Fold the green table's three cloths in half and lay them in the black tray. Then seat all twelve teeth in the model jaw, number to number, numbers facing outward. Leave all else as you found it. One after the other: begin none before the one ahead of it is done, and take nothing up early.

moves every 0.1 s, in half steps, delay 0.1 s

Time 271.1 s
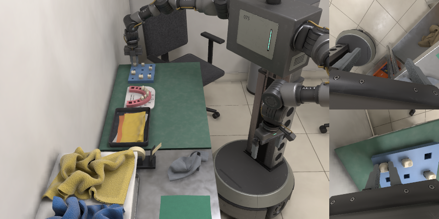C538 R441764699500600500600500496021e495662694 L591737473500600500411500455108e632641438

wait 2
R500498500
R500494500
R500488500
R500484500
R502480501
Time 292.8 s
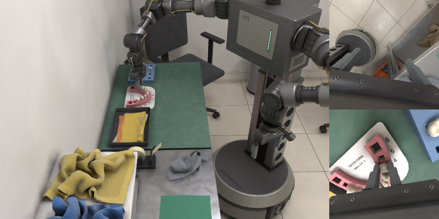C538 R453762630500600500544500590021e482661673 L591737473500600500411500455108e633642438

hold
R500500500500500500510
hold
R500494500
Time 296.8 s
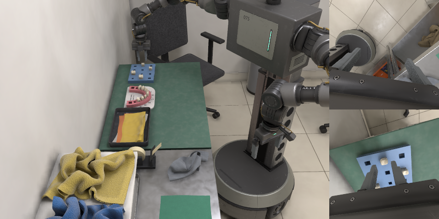C538 R454756698500600499600500495034e506655708 L591737473500600500411500455108e633642438

R500524500
R500522500
R500518500
R500516500
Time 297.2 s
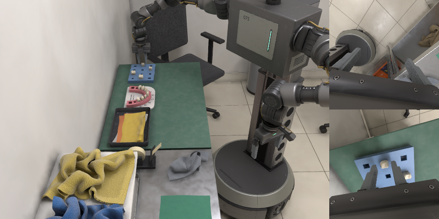C538 R454761698500600501600500495034e504657706 L591737473500600500411500455108e633642438

R500514500
R500512500500498500500
R500510500
R500506500
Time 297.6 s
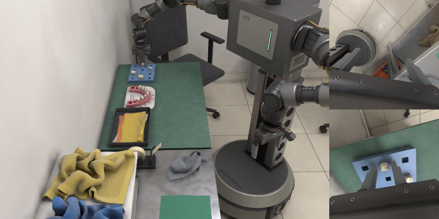C538 R454764698500600501600500496034e503658705 L591737473500600500411500455108e633642438

hold
hold
R500500500500500500490
hold
hold
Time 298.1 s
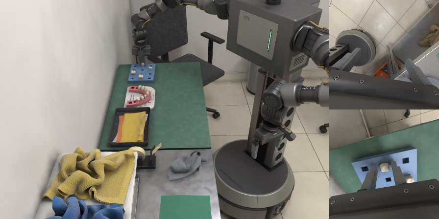C538 R454764698500600501600500496024e503658705 L591737473500600500411500455108e633642438

hold
R502500501500500500476
hold
hold
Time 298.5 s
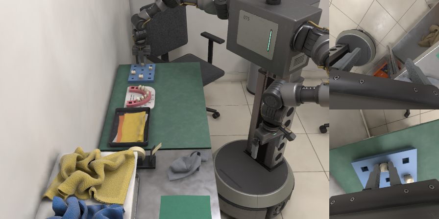C538 R454764698500600501600500496020e503658705 L591737473500600500411500455108e633642438

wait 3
R500496500
R500494500
R500488500
R500484500
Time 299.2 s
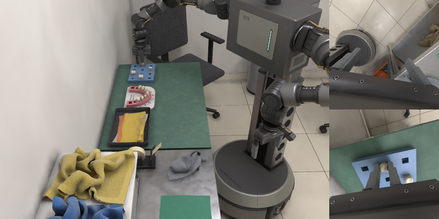C538 R454763698500600501600500496020e504657705 L591737473500600500411500455108e633642438

R501480498
R501478498
R498472499
R500468500
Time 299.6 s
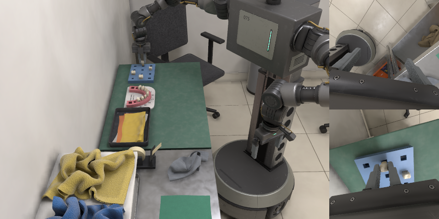C538 R454758698500600501600500496020e505656707 L591737473500600500411500455108e633642438

R500466500
R500464500
R500464500
R501468498
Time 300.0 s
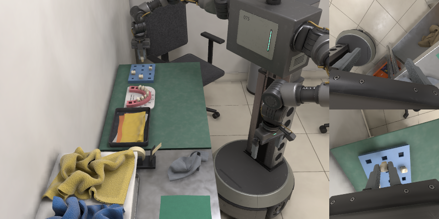C538 R454750698500600501600500496020e507654709 L591737473500600500411500455108e633642438

R501482498
hold
hold
hold
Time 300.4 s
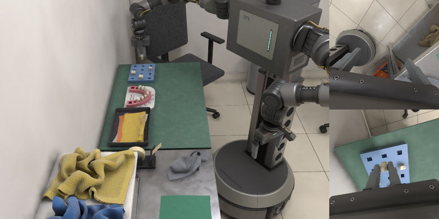C538 R454748698500600500600500496020e507653709 L591737473500600500411500455108e633642438

R501500494500486500500
R500500487500470500500
R498500472500464500500
R496500458500464500500
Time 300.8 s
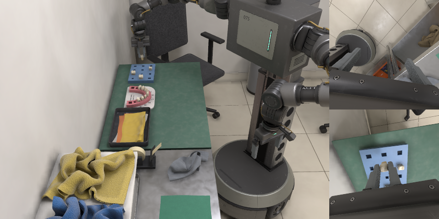C538 R454748695500600501599500513020e507653709 L591737473500600500411500455108e633642438

R495498445500464500500
R495498436500464500500
R494500424500464500500
R494502415500464500500
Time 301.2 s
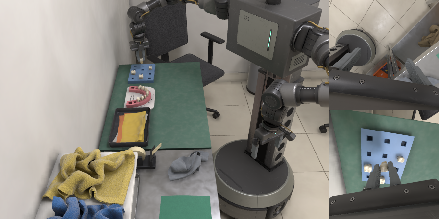C538 R453748681500600501592500539020e503654705 L591737473500600500411500455108e633642438

R493500408500464500500
R492500401498464499500
R492500396498464499500
R493500395500464500500
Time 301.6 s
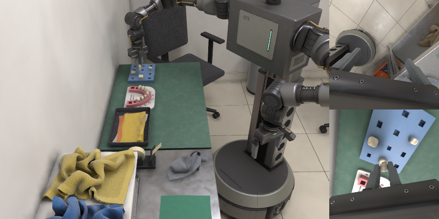C538 R451748661500600500579500562020e495657696 L591737473500600500411500455108e633642438

R492500392500464500500e451504432
R490500391500464500500
R491500394500464500500
R492500392500464500500
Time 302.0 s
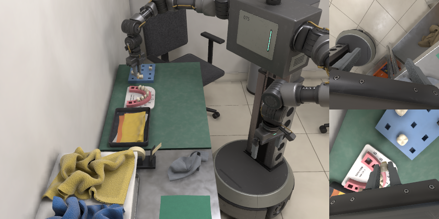C538 R450748638500600501559499581020e486658681 L591737473500600500411500455108e633642438

R492500396500464500500e462494417
R493500404500466500500e466490417
R494500411500466500500
R494500415500464500500
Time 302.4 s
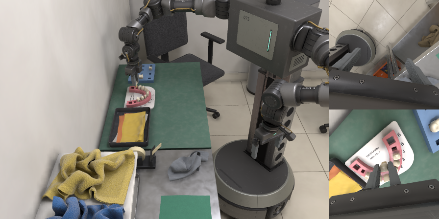C538 R449748617500600501537499593020e479657663 L591737473500600500411500455108e632641438

R493502426500464500500
R494500433498464499500e487488438
R496506447498464499500e488486446
R497510459500464500500e493494455
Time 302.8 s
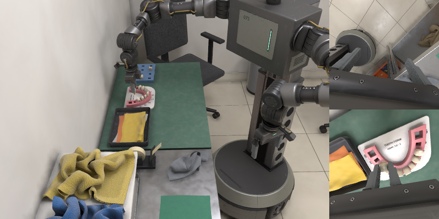C538 R448749603501600501510499599020e476656650 L591737473500600500411500455108e632642438

R499516475499464502500e494502471
R500520487499464502500
R500522496500464500500
R500522500500468500500
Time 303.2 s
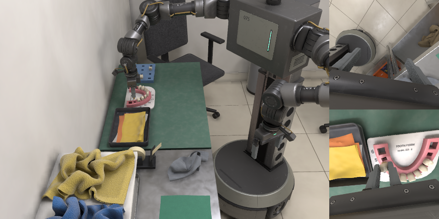C538 R447753599500600501484499599020e475656645 L591737473500600500411500455108e633642438

R500518500500480500500
R500512500
hold
hold
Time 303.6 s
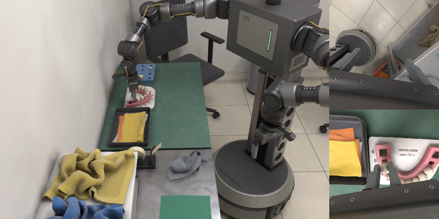C538 R447756599500600501475499597020e475658644 L591737473500600500411500455108e633642438

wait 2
R502502501
R501504503498502499500
R501506503
R500506500
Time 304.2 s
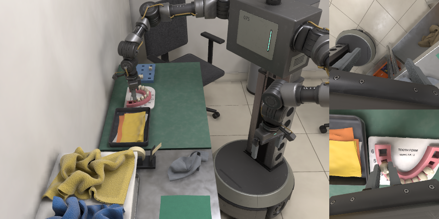C538 R447757599500600500476500597020e476658645 L591737473500600500411500455108e633642438

hold
hold
R500500500
hold
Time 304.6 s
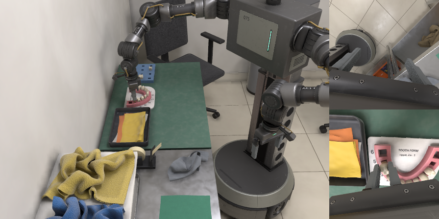C538 R447757599500600500476500597020e476659644 L591737473500600500411500455108e633642438

hold
R500504500
R500508500
R500510500
R500510500
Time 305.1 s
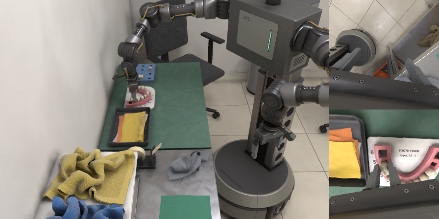C538 R447759599500600500476500597020e476660644 L591737473500600500411500455108e633642438

R502508501
R502508501
R502508501
R500510500
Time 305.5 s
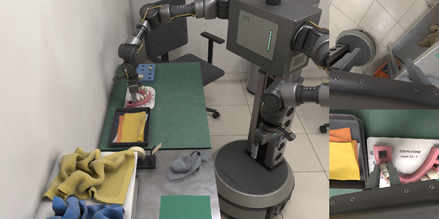C538 R447761599500600500476500597020e476661644 L591737473500600500411500455108e633642438

R500510500
R500510500
R502508501
R502508501
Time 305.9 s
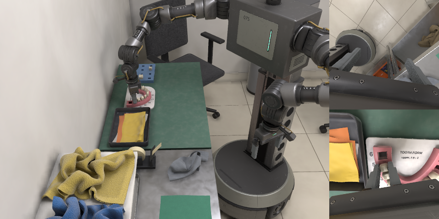C538 R447762599500600500476500597020e476662643 L591737473500600500411500455108e633642438

R502512501
R500500500
hold
hold
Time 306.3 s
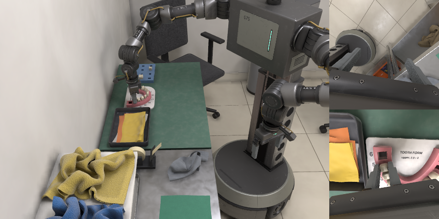C538 R447762599500600500476500597020e476662643 L591737473500600500411500455108e633642438

hold
hold
hold
R500500500500500500510
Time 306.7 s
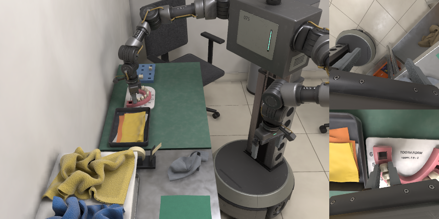C538 R447762599500600500476500597020e476662643 L591737473500600500411500455108e633642438

hold
R500494500
R502486501
R500474500
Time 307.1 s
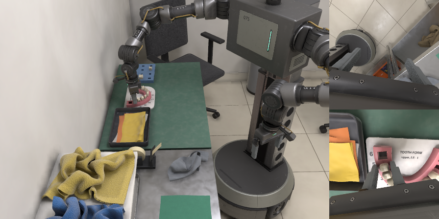C538 R448761599500600500476500597030e476661644 L591737473500600500411500455108e633642438

R500466500
R500460500
R500460500
R500474500
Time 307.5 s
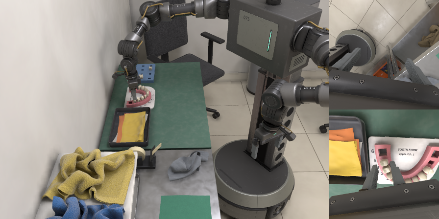C538 R447753599500600500476500597030e475657646 L591737473500600500411500455108e633642438

R500490500
hold
hold
R503500508500488500500
R504500515500478500500
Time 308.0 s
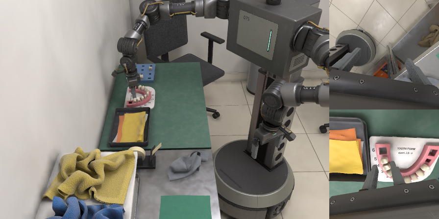C538 R447752599500600500475500597030e475656646 L591737473500600500411500455108e633642438

R506500529500474500500
R510500540500472500500
R513500555500472500500
R514500564500474500500
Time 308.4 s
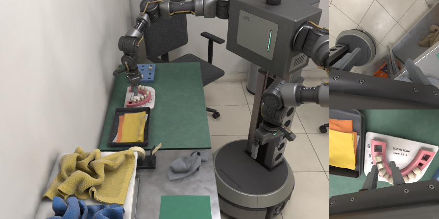C538 R449752606500600500456500590030e476654654 L591737473500600500411500455108e633642438

R517500575500474500500
R520498583500474500500
R519498589500474500500
R521500594500474500500
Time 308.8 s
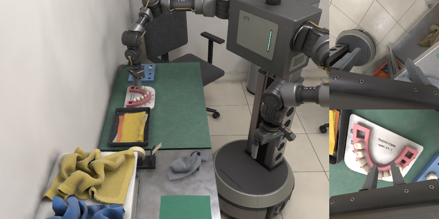C538 R452752622500600500440500580030e481653670 L591737473500600500411500455108e633642438

R524500598500474500500
R523500600501474498500e542492580
R523500600501472498500e542490574
R524500598500474500503
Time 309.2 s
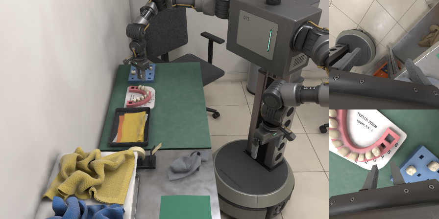C538 R457752643500600500425500567030e489652688 L591737473500600500411500455108e633641438

R524500598500474500500
R522500597500474500500
R521498590500474500500
R519500585500474500500
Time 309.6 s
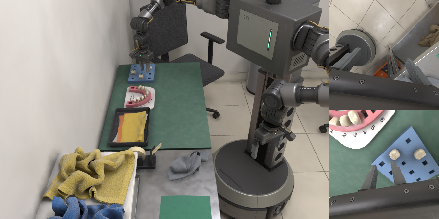C538 R461752664500600500414500551033e500652702 L591737473500600500411500455108e632641438

R517500575500472500500
R515500567503472499500
R513500557503474499500
R510502545500474500500
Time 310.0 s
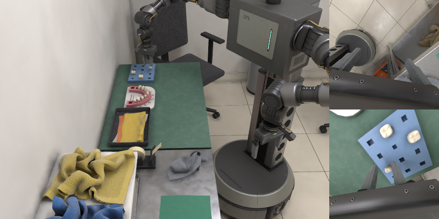C538 R465752680500600500405500532033e508652710 L591737473500600500411500455108e632641438

R506506529500474500500
R505510518500474500500
R501512507500474500500
R501510503500476500500
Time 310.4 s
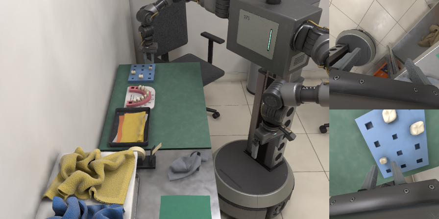C538 R466753685500600500401500514033e510652712 L591737473500600500411500455108e632641438

R500508500500484500500
hold
R500502500
R500502500500500500500
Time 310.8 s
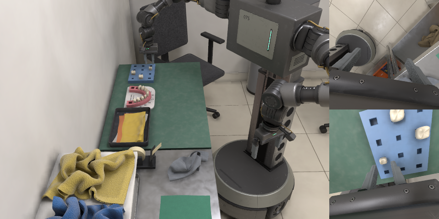C538 R466755686500600500400500504033e510653712 L591737473500600500411500455108e632641438

hold
hold
R501508498
R501518498
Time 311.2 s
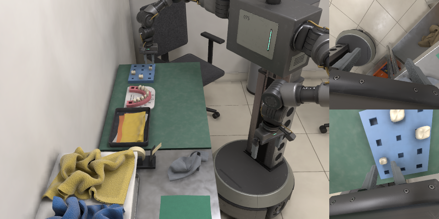C538 R466755686500600500400500504033e510653711 L591737473500600500411500455108e632641438

R503524499
R503522499
R503518499
R501516498
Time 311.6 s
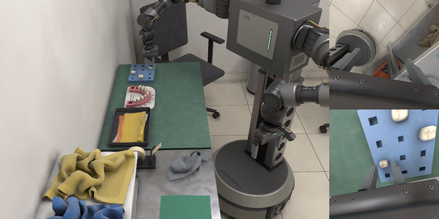C538 R466760685500600500400500504033e508653710 L591737473500600500411500455108e632641438

R501516498
R501514498
R500510500
R500506500
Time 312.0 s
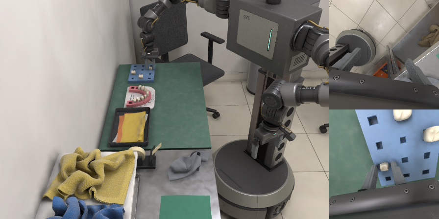C538 R467763685500600500400500504033e507654709 L591737473500600500411500455108e632641438

hold
hold
R500500500500500500491
hold
hold
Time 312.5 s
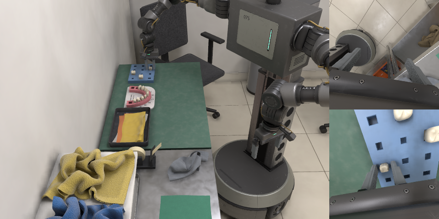C538 R467764685500600500400500504033e506654709 L591737473500600500411500455108e632641438

hold
R502498501500500500476
hold
R500500500
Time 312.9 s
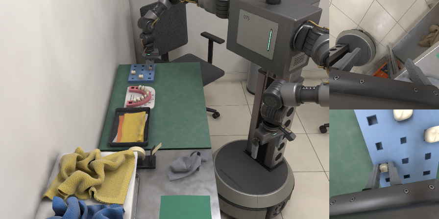C538 R467764685500600500400500504020e507654709 L591737473500600500411500455108e632641438

hold
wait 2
R500496500
R500492500
R500488500
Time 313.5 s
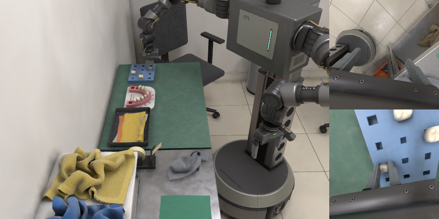C538 R467763685500600500400500504020e507654709 L591737473500600500411500455108e632641438

R500484500
R500480500
R500478500
R501474498
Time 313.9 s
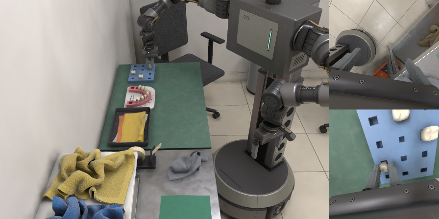C538 R467759685500600500400500504020e509653710 L591737473500600500411500455108e632641438

R501468498
R502464501
R500464500
R500466500
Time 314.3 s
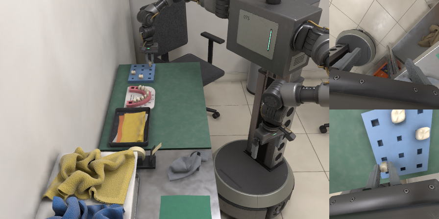C538 R467752685500600500400500504020e511652713 L591737473500600500411500455108e632641438

R500468500
R500480500
hold
hold
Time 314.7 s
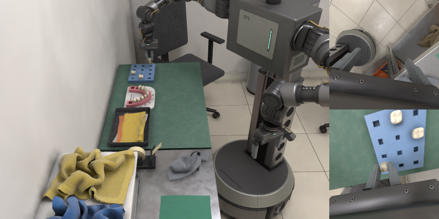C538 R467748685500600500400500504020e513652714 L591737473500600500411500455108e632641438

hold
R500500496500516500500
R498500490500530500500
R493500481500536500500
R490500475500538500500
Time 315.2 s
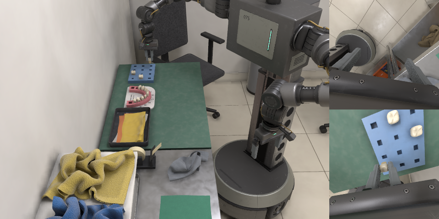C538 R466748684500600500402500518020e511652713 L591737473500600500411500455108e632641438

R487500467500538500500
R488500461500538500500
R486500456500538500500
R484500450500538500500
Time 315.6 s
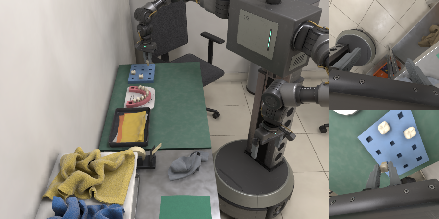C538 R464748676500600500411500545020e506652708 L591737473500600500411500455108e632641438

R479500446499536502500
R478498443499536502500
R477498440500538500500
R478500439500538500500e458496453 Le499500502
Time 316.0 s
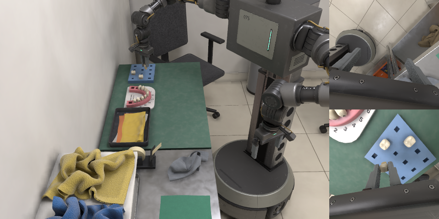C538 R460748665500600500426500568020e498652701 L591737473500600500411500455108e632641438

R479500437500538500500
R477498436500538500500
R479500441500538500500
R478500443500538500500
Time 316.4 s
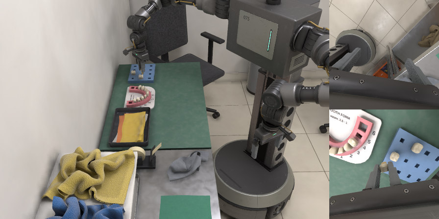C538 R455748651500600500448500585020e491652690 L591737473500600500411500455108e632641438

R480500444500538500500
R482500449500538500500
R485500453499538502500
R484500459499536502500
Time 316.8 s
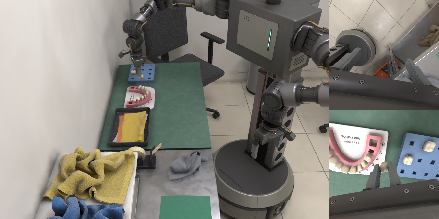C538 R451748640500600500474500597020e485653681 L591737473500600500411500455108e632641438

R488504465500536500500
R491508473500538500500
R493514481500538500500
R495520491500538500500
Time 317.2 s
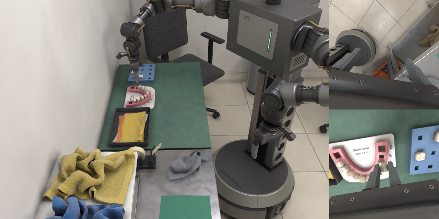C538 R449749633500600500502500600020e483655675 L591737473500600500411500455108e632641438

R500524496500536500500e494510488
R500522500500534500500e495508491
R500516500500522500500
R500512500
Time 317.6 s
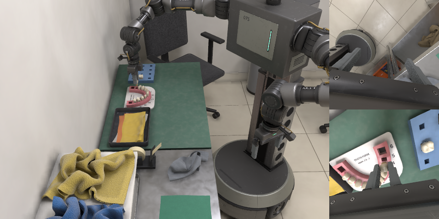C538 R448754632500600500527500596020e482657674 L591737473500600500411500455108e633641438

hold
R500502500
hold
hold
R500504500500502500500
